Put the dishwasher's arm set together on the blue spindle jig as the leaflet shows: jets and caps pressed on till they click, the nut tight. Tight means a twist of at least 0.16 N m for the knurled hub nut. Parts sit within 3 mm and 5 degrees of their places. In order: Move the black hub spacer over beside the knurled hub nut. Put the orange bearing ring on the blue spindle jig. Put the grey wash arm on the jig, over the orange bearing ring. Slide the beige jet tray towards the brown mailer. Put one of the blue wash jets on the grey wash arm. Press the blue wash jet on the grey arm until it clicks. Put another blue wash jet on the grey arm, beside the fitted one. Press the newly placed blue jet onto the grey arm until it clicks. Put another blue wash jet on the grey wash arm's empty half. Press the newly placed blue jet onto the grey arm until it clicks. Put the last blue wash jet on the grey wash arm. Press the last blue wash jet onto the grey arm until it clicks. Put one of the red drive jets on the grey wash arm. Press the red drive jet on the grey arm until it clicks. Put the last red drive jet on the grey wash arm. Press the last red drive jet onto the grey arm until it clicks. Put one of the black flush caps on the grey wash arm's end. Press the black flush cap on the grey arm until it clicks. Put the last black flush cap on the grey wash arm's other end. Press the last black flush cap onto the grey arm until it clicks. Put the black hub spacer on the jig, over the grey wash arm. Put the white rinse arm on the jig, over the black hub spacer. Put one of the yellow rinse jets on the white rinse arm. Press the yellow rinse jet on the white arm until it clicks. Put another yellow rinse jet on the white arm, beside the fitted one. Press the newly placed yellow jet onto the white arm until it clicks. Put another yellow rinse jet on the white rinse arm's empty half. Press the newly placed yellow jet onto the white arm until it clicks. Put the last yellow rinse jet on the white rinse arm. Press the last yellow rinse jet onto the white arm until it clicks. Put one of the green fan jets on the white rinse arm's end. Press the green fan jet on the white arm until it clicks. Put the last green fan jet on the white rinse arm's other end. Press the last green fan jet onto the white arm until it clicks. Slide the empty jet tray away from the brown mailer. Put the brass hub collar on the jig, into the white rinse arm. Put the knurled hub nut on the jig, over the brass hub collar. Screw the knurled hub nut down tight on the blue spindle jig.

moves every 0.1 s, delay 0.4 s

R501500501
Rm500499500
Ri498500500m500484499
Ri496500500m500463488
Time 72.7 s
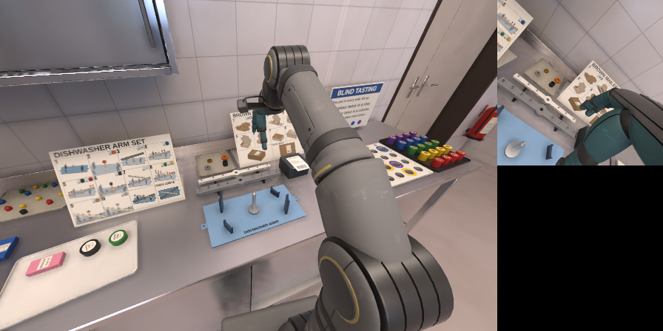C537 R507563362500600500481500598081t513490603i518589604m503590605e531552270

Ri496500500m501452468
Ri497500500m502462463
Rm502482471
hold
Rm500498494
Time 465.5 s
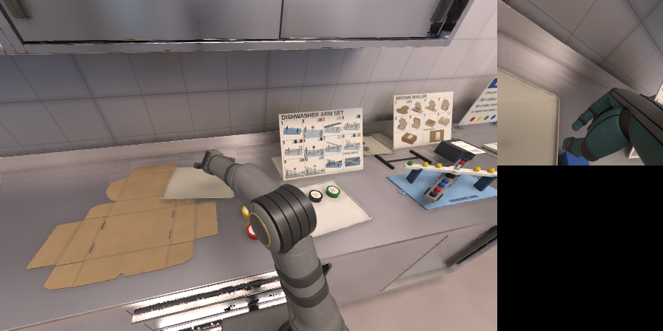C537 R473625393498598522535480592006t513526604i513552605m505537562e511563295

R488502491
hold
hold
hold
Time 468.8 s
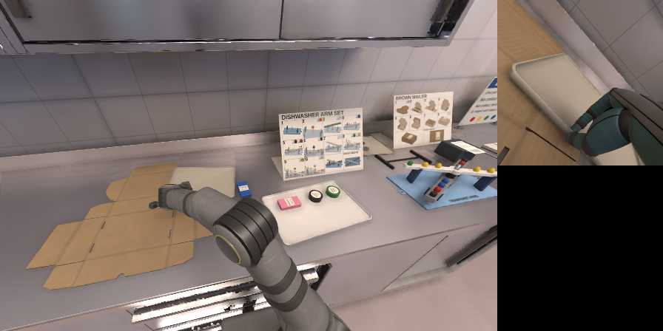C537 R438639377499598521497479598000t513534603i514545604m506537556e498570294

R499499528501506500500
R499499530501506500500
R501499532501505500500
R504499533500505501500
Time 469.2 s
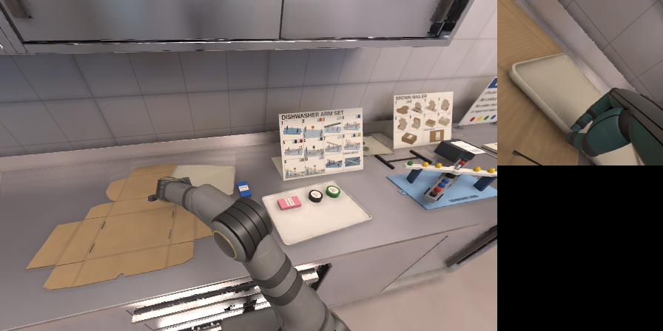C537 R437639382501598519501481598000t513534603i514545604m506537555e496574298

R507499534500504501500
R510499534
R514499533
R518499532501499500500
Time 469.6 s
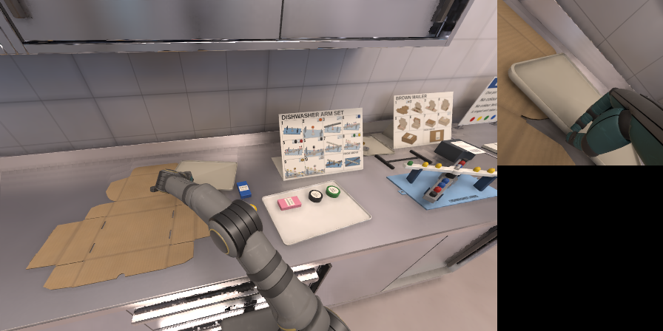C537 R436638392502598520508480598000t513534603i514545604m506537553e493583304

R521499530501497500500
R524499528501496500500
R526499526500494500500
R528499523500492500500
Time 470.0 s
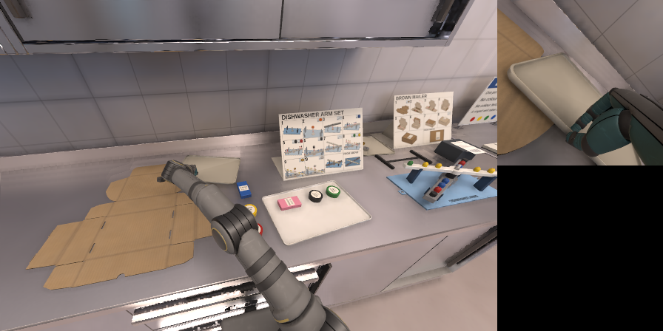C537 R440639404503598519511481598000t513534603i514545604m506537553e492596312

R528499520500490501500
R529499517501489501500
R529499515501489500500
R529500513500489500500
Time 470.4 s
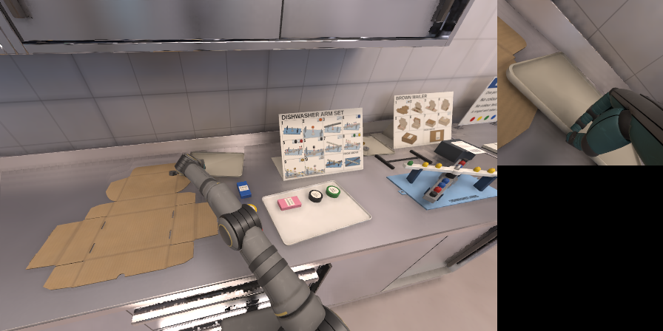C537 R446639413502598519507480598000t513534603i514545604m506537553e495598316

R527500511500490500500
R526500509500490500500
R524500507500491500500
R522499506500493500500
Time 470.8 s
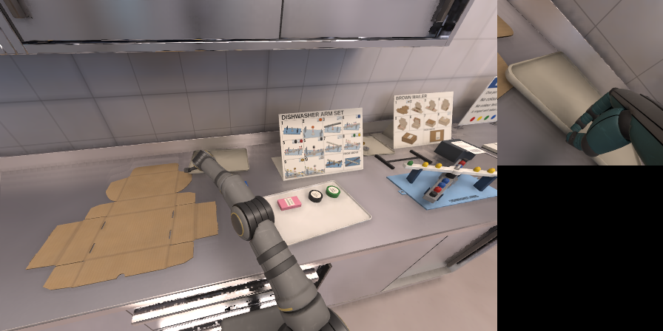C537 R456639419499598520495480598000t513534603i514545604m506537553e503593318

R516502504501495501500
R509506502503497501500
R504508500504498501500t501504499i501496499
Rt500501500i500501500
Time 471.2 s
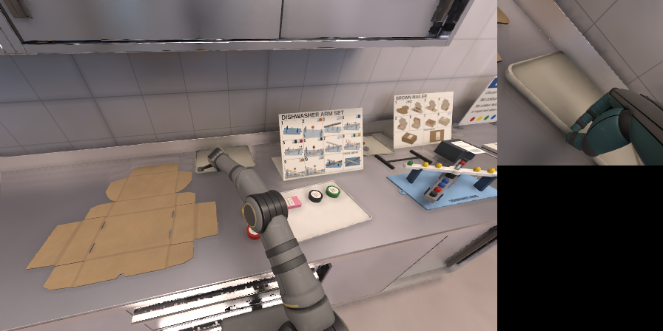C537 R464639422497598520484480597000t513534603i514545604m506537553e510589320

Rt500499500
Rt500498500i500502500
R501502500t500497500i500502500
Rt500496500i499503500
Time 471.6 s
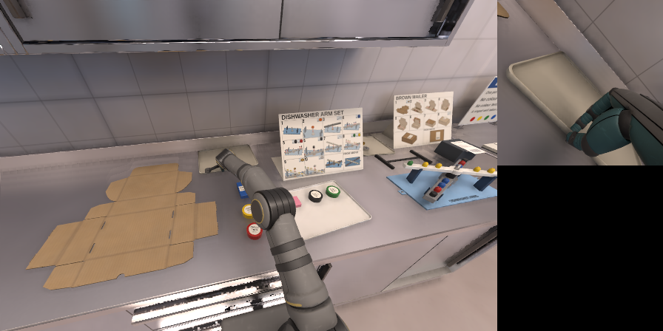C537 R468641423496597522479477595000t513534603i514545605m506537553e514587320

Rt500496500i499503500
Rt500496500i499503500
Rt500495501
R500497500
R501491499
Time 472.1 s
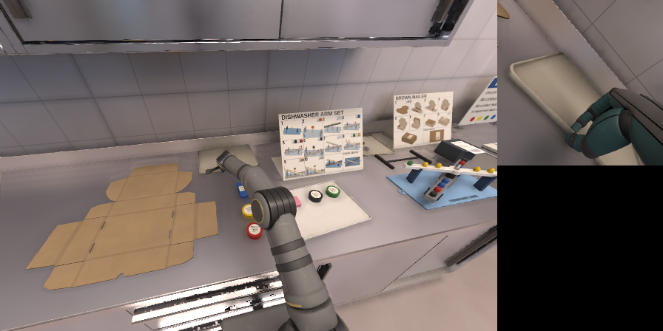C537 R468641423495597524479476595000t513532603i513548604m506537553e514586320

R507479493t499496501
R514468484t500495500i500504500m500500502
R522459475t500490501i500510501m500500504
R527456468t500485501i500516501
R530454464t500482501i500519501m500500506
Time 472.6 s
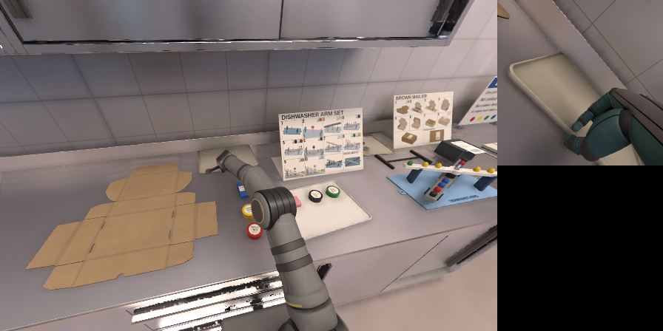C537 R468640423495597523479476595003t513528603i513550605m506537553e514586320

R531454463t500481500i500520500m500500505
R532454462t500481500i500519500m500500505
R531454462t500481499i500516499
R531454462i500512498
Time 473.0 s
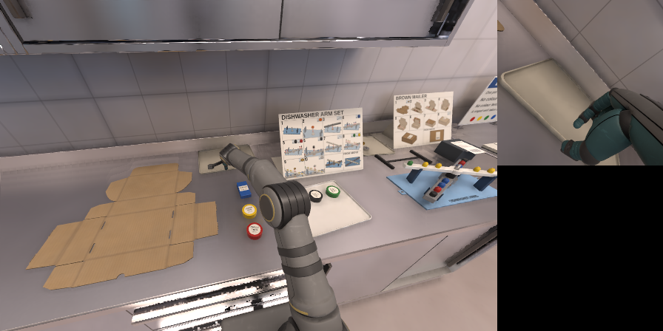C537 R474628417495597524479476595016t513520604i513559605m506537556e519574312

R530456464
R527461468t500497499
R521468474
R513480484t500499500
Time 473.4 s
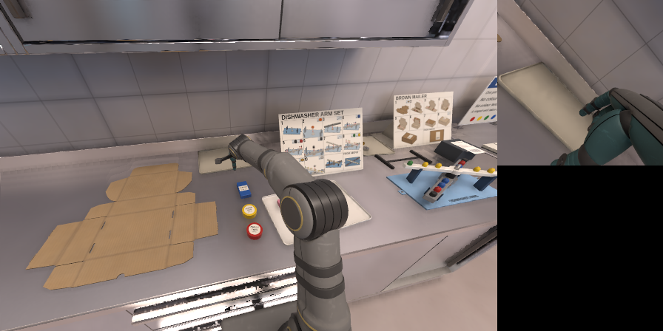C537 R484613404495597524479476595051t513497605i513583606m506537562e527561298

hold
R502497498
R501499500
hold
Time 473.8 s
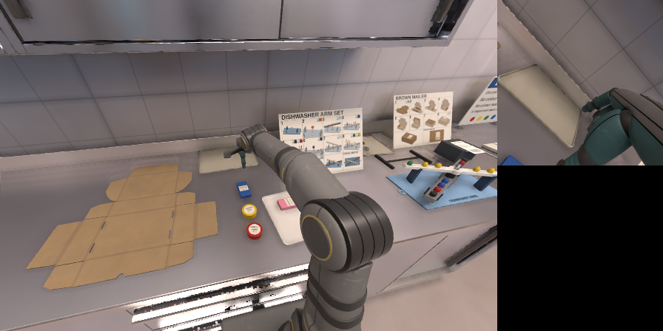C537 R493599393495597524479476595060t513490603i513589604m506537562e530555284

hold
B500499500
B500495500
B500488500
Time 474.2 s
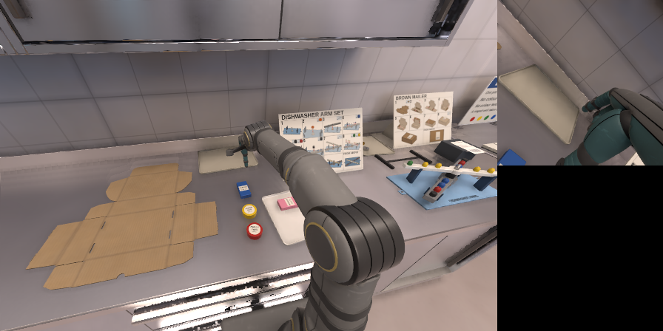C537 R495597391495597523479476595061t513489603i513589604m506537562e530554282

B500481500
B500475500
B500470500
B499464500
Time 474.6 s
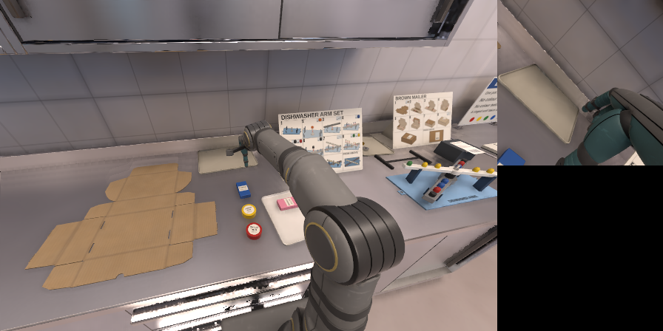C537 R495597391495597523479476595061t513489603i513589604m506537562e530554282

B499458500
B500453500
B500449500
B500444501
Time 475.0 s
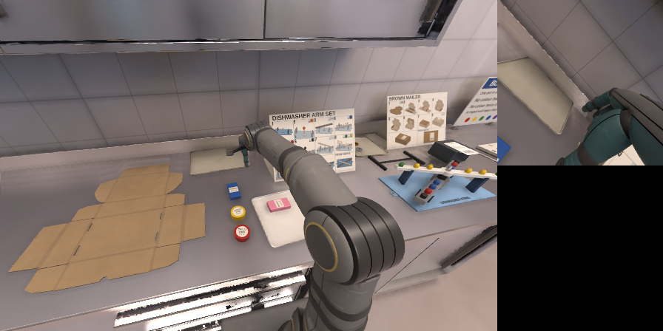C537 R495597391495597523479476595061t513489603i513589604m506537562e531554282

B499440501
B499437500
B499434500
B500431500
